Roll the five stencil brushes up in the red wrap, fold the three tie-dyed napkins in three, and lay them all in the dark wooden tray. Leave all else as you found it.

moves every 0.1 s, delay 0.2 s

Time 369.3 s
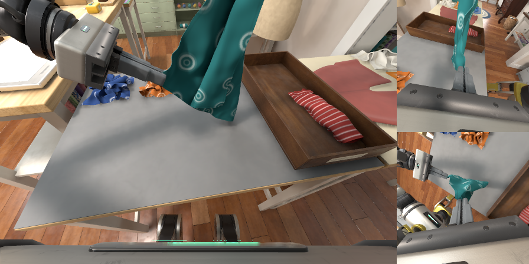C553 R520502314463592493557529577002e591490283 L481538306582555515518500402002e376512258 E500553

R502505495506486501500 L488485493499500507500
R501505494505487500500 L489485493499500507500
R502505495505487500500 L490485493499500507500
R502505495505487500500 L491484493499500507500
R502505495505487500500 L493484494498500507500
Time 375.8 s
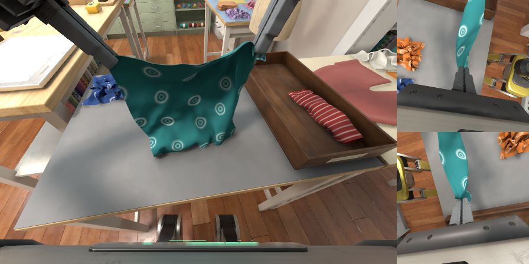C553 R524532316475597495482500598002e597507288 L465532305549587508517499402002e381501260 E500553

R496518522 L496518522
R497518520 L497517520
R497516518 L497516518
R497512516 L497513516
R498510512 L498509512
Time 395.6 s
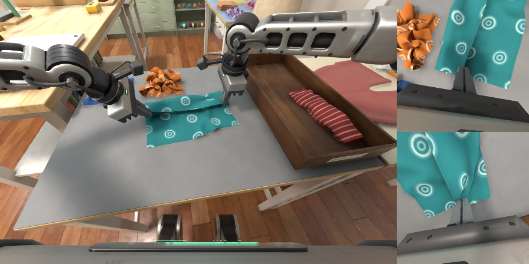C553 R521585345497599514482486597002e583521300 L459584328534588533528524407002e383515272 E500553

R496485518498497499500 L498490511498501499500
R496487519498497499500 L498490511498501499500
R496489520498497499500 L498491511498501500500
R495492520498498499500 L498491512498501500500
R495494520498498499500 L498492513498501500500
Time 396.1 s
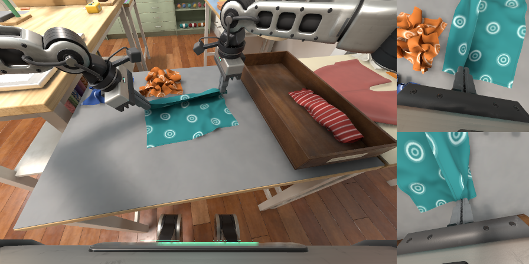C553 R519578355498600509477491597002e573520303 L458579334535589529526520406002e385514274 E500553

R495496521 L498492513
R496496520499499500500 L498492512499501500500
R497497516499498500500 L498494509
R498498510 L499496506499500500500
R499502503501499500500 L500501500500499500500
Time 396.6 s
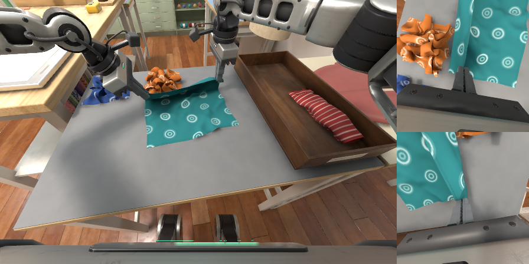C553 R516575366499600505474494596002e560521305 L457575340536590525524517405002e387513277 E500553

R500506497502499500500 L501505495502499500500
R502509492502499500500 L501509490503499500500
R503511489502499500500 L502511488503499500500
R502513488503499500500 L502512487503499501500e496500495
R502513488 L502513487503499501500e496499495
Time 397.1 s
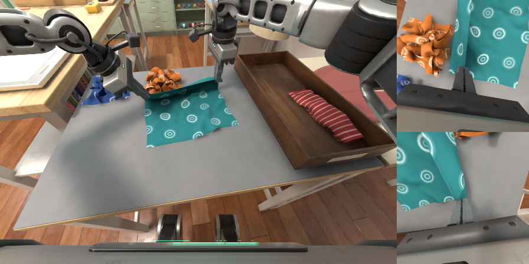C553 R516578365499600508471492595002e564522305 L457577338536589528526519405002e385514275 E500553

R502511489501500501500 L502511487502499500500
R502510489502500501500e514499497 L502511488501499500500
R503510488 L502511488501499500500
R502509489501500500500 L502511489501499500500
R501508491501500500500 L502509491502499500500
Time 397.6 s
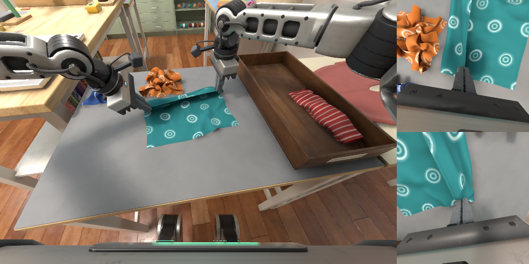C553 R517584358498599512471488595002e572522304 L459584331534588532527524407002e383515273 E500553

R501506493501500500500 L501507493
R501503496 L500503496
L500502498
R500500500
hold
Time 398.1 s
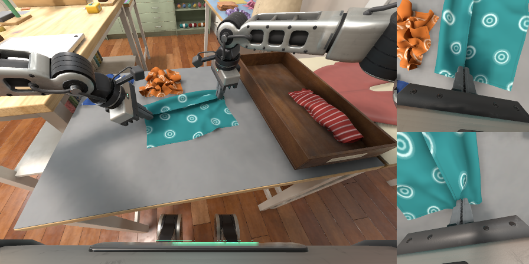C553 R518588355498599513471487595002e575523303 L459587328534587535528526408002e383516272 E500553

R500500500500500500512 L500501499499500501510
R500500499 L500500498498501502500
R501501497499500500521 L500498497497501502511
R502500495497500500500 L500498496495502503500
R502500493496500500500 L501499495494502504500
R503500491496500500500 L502499493494501503500
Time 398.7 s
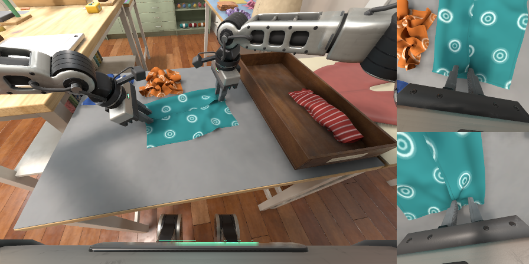C553 R518588354498599512471488595026e576523303 L459587326532589531526523406023e384515273 E500553

R504500488497500499500 L502499490494501503500
R503500487498500499500 L501499489494500504500
R503500488498500500503 L501499489495500504504e507492505
R503500489497500500500 L501500491495500503500
R503499491497500499505 L501499494494500503505
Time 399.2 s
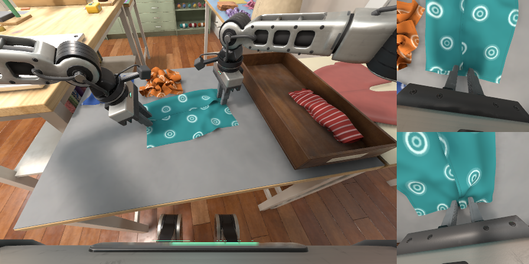C553 R520588348499600506471494595026e579523302 L460586322526594520524514404023e387512276 E500553

R501496493498500499500 L500496498494499506500
R501492495498500500504 L500493500493498508505
R501488496498500500500 L500490501493497509500
R500486498498500500503 L499488502494497509503
R499486500 L498489504495498508500
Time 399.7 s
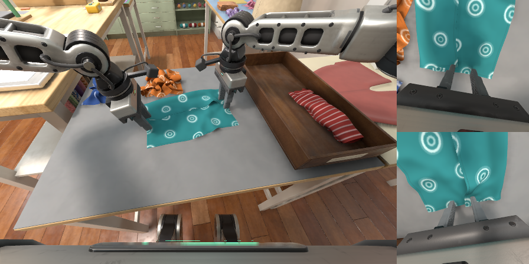C553 R521585344500600502471498596036e580521301 L460584319516598509525505403036e393507281 E500553

R499488502499500500503 L497492506496498507503
R499491503 L497493508496498506500
R499493503 L498494508497498505500
R499496502 L499497504498499503500
hold
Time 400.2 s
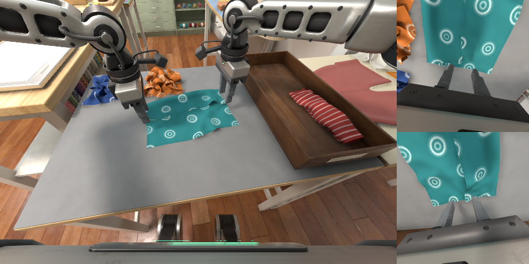C553 R521579344499600500471500596042e579519301 L459579323502600500529500404042e400504286 E500553

hold
hold
R500506501502499500500 L501506501502499501500
R500512501503499500497 L502511501504498501500
R501515501503499500500 L503514501504498500500
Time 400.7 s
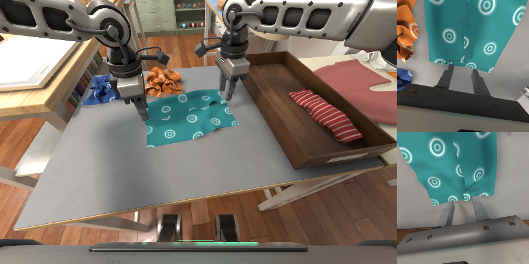C553 R520579345499600501470499595042e579519301 L459579323499600500530500405042e401504286 E500553

R500515501503499500500 L502515502504498500500
R500514500 L501514501e504501503
R500512500 L501512500501499500500
R500510500 L501509500
R500508500 L500507500
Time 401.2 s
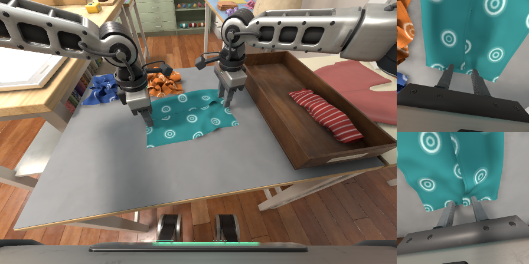C553 R521586345500600505469495595039e580522301 L460587324499600506533506406042e402505288 E500553

R500504500 L500504500
hold
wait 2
R499501500 L501501501
R497502500 L502502501
R498503500 L501502500
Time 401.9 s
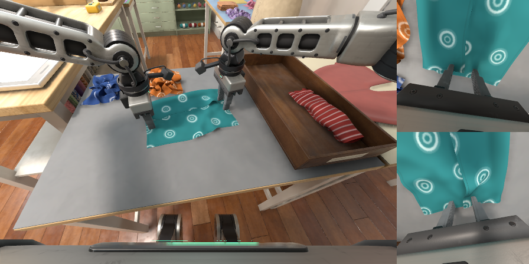C553 R520589345499600505469495595039e580523302 L460589324499600506533506406042e403506289 E500553

R499503500500500500490 L500501500500500500490
R500504500500500500490 L500502500500500500490
R500504500500500500503
R500503500 L500503501
R500503499500500500491 L500503501500500500493
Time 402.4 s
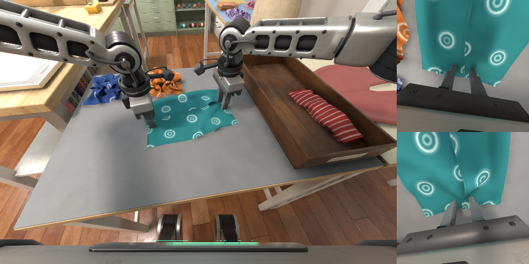C553 R520589345499600505469495595032e579524302 L461589324499600506533506406032e403506289 E500553

hold
R500504500
hold
R500503500500500500494 L500502501501500500492
hold
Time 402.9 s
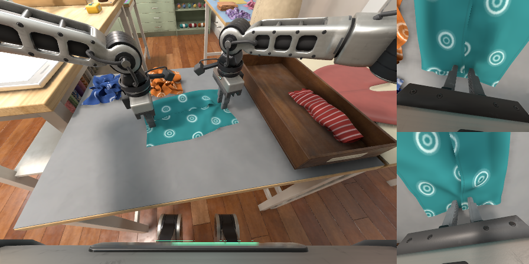C553 R520589345499600505469495595023e579524302 L461589324499600505533505406025e403506290 E500553

R500504501500500500493 L499503501500500500493
hold
R500503501501500500494 L499502501500500500495
R500503501501500500494 L499503501501500500495
L499503501
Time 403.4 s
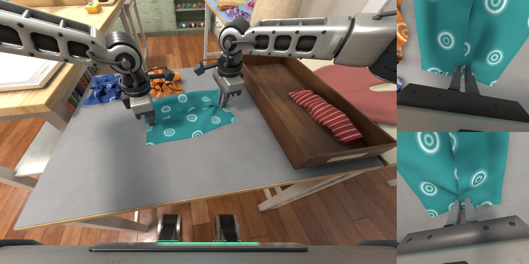C553 R520589345499600506469494595002e579524302 L461589324499600505533505406005e403506289 E500553

hold
hold
hold
hold
R501505499
hold
hold
R501504499
hold
L499504501
R501505499 L499503501
hold
hold
hold
hold
R501504499
hold
hold
R501505499
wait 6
R501504499
hold
R501505499
hold
hold
hold
hold
L499504501
hold
L499503501
hold
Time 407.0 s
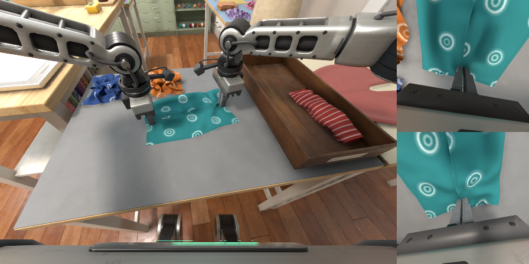C553 R519589345499600507469493595002e579524302 L461589324499600506533506406005e403506289 E500553

hold
hold
R501504499
hold
R501505499
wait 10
R501502499498500500500 L499500501499500500500
R501499499 L499497500
R501496499 L499495500
R501492500499500500500 L499492500499500500500
R500489500499500500500 L500489500
R500487500499500499500 L500488500
R500486500499500499500 L499486500499500500500
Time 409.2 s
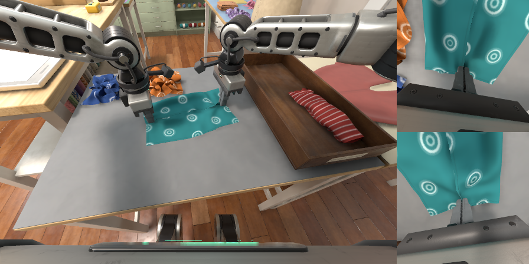C553 R520587345499600504469496595002e579522302 L460586324499600504533504406002e402505288 E500553

R500486500499500500500 L499485500
R500487500 L500487500
R500490500499500500500 L500490500
R500495500
L500499500499499500500
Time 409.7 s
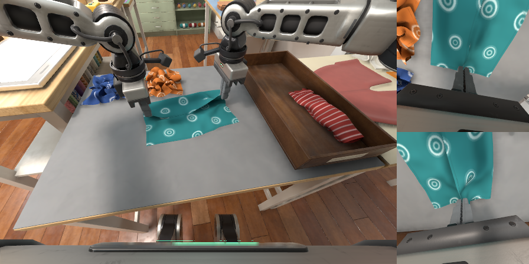C553 R520579345500600503469497595002e579519301 L460579324499600504532504405002e402502286 E500553

hold
L500501500500500500500
hold
hold
R499504504501500500500 L499505504501500500500
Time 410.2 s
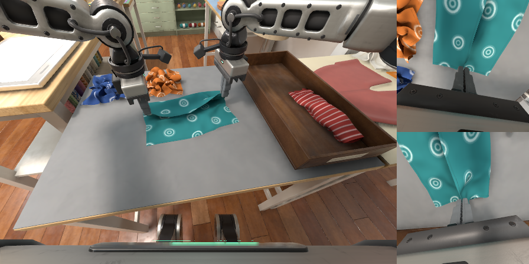C553 R520578345500600502469498595002e578519301 L460578324499600503533503406002e402502286 E500553

R498509509503500501500 L498510508502500500500
R498512511503500501500 L498512509503501500500
R498512510503500501500 L499513507503501500500
R498512507503500500500 L499513504502500500500
R499512504503500500500 L500512502502500500500
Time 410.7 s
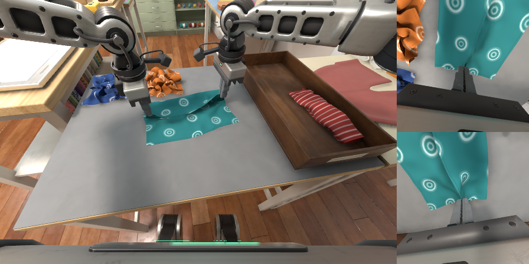C553 R519582348499600506469494595002e577521302 L460582327499600506532506406002e402505288 E500553

R500511502 L500511500503500501500e502500502
R500509501502500501500 L500509500e501499501
L500505500501500500500e501500501
R500502500
hold
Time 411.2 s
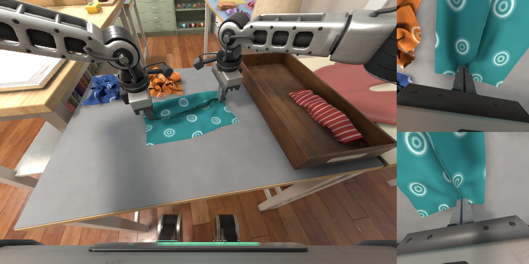C553 R519588350498599510469490594002e578524302 L460588328498599510532510406002e403506289 E500553

hold
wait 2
R500501499499500499512 L498502498499500500512
R501501497498500499516 L498502496498499500516
R501500493 L500501493498500501500
R503499490499500500504 L502499491498501501504
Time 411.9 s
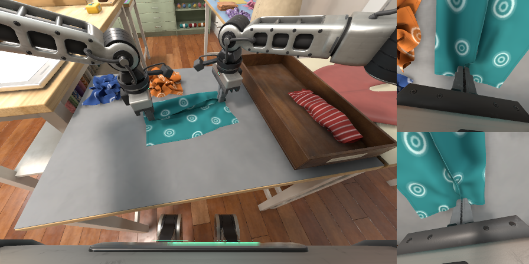C553 R519589350499600509469491595018e577524302 L459589327499600510532510406018e402506289 E500553

R504499487 L503499489
R505499486499500500505 L503499488499501499505
R505496487499500499500 L503496487499502499500
R504492487498500499505 L503492487499502500505
R504489487 L503489487498502500500
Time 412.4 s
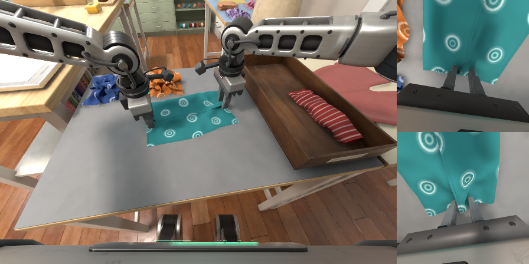C553 R521588343499600507469493595027e582523301 L461588321499600507531507405027e401505288 E500553

R505488487 L503488486498502500500
R505490485499500500500 L503490485
R505492483499500500503 L503492484500501500503
R505493482 L503493483
R505494482 L503494482500501500500e500492495
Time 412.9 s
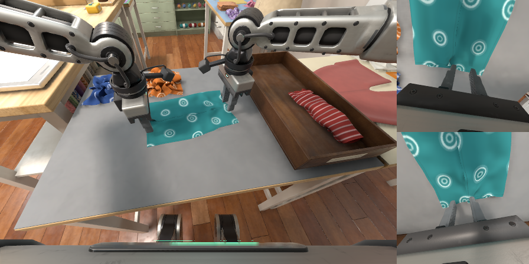C553 R523582336500600505469495595035e587520298 L462583314499600505528505404035e400502285 E500553

R504495485 L503495485
R504496488 L503496489
R502498493 L501498494
hold
hold
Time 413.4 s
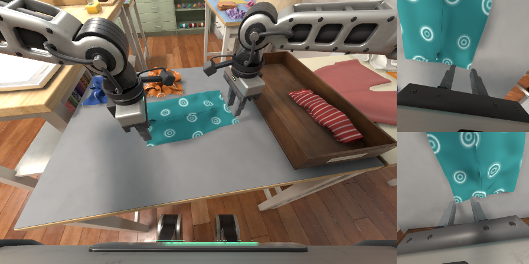C553 R526579327499600505469495595035e592518295 L464580306499600505527505404035e400499283 E500553

hold
R500506499500499500500 L501506500499501500500
R500512497500498500500e500501500 L501511499499502500500
R500515497499497500500 L501514499
R499513498499497500500 L501513499500502500500
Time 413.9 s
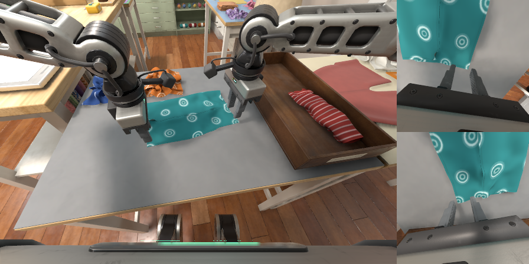C553 R526582327500600505467495594035e592519295 L464582305499600504525504403035e400501284 E500553

R500512499500498500500 L500511499
R500509500 L500509499
R500507500 L500507500
R500506500 L500506500
R500505500 L500505500
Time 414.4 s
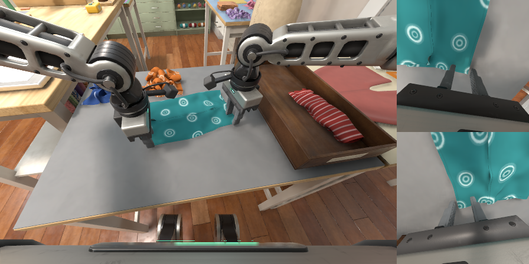C553 R526588326499600505464495593035e592521296 L464588305499600504523504403035e401503286 E500553

R500504500 L500504500
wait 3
R500500500
R500502500 L500501500
R500503500 L500502500
R500504500
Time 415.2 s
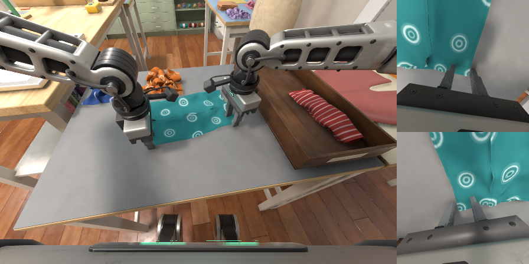C553 R526589326499600505464495593035e592522296 L464589305499600504524504403035e401504287 E500553

R500504500500500500494 L500502500499500500494
hold
R500503502 L500502501
hold
R499502502500500500494 L500502501501500500493
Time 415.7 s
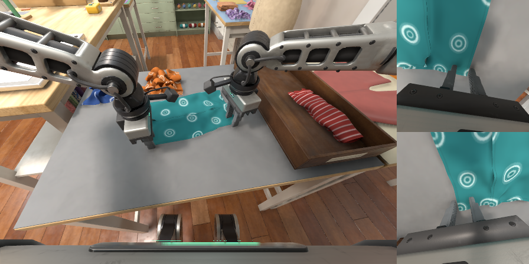C553 R526590326499600504464496593030e592522296 L464590305499600503524504403029e401504287 E500553

hold
hold
R500502501
R500503501501500500492 L500503501500500500494
hold
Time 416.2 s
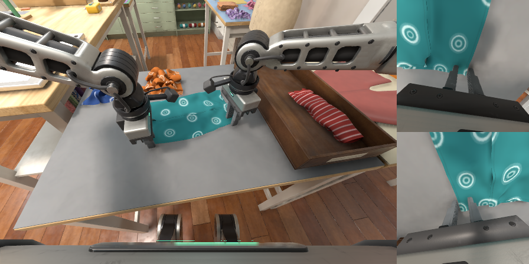C553 R526590326500600504464497593024e591522296 L464590305499600504523504403023e401504287 E500553

L499502501
hold
R500503500500500500495 L500502501500499500493
hold
L500503500
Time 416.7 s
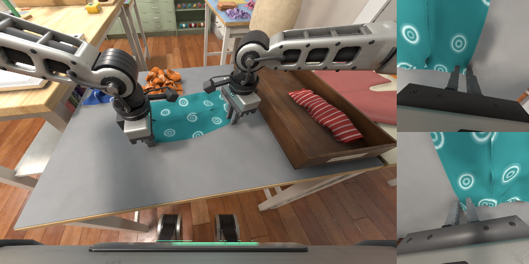C553 R526590326499600505464495593011e591522296 L464590305499600504524504403010e401504287 E500553

R501504500
R501504500499500500494 L500502500499500500495
R501503500499500500494 L500503500499500500495
L500503499
R501504499
hold
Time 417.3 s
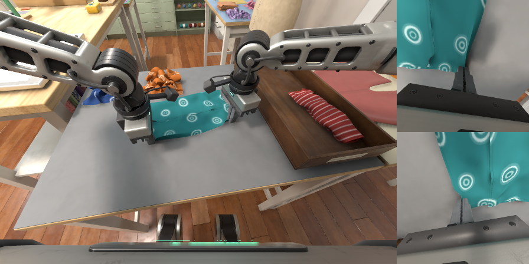C553 R526590326499600505464495593002e592522296 L464590305499600504524504403003e401504287 E500553

hold
hold
hold
hold
L500502499
hold
L500503499
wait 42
R501498500 L499496500
R500491502498501499500 L499490502499500500500
R499486504 L499486505499500500500
R498485506499501500500 L498485507
R497486509499501500500 L496486509499499500500
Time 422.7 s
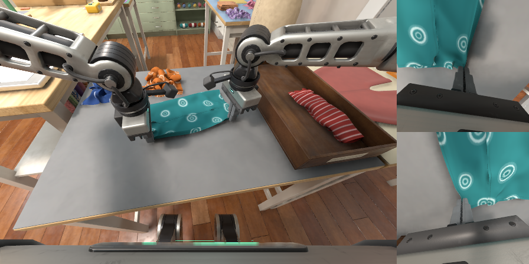C553 R525586327500600503465497593002e591521296 L464586306499600503524503403002e400503286 E500553

R497487510 L496487511498499499500
R496489512499501499500 L495489513
R496490514 L495490515499499500500
R495492515499500500500 L495492516
R495494515499500500500 L494494517
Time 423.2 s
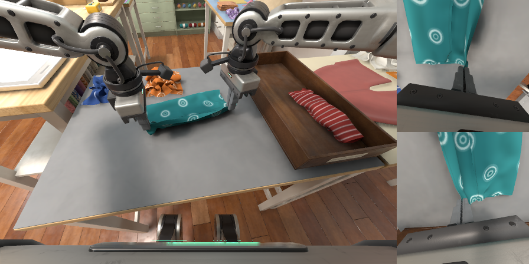C553 R523579333500600501466499594002e586518298 L461579313500600501526501403002e399502284 E500553

R494496516499501500500 L493496518499499500500
R495497517499501500500 L494497519
R495499517 L494499519499500500500e504501504
R494501517499501499500 L493501518499500500500e505500504
R494503517 L493503518499499500500
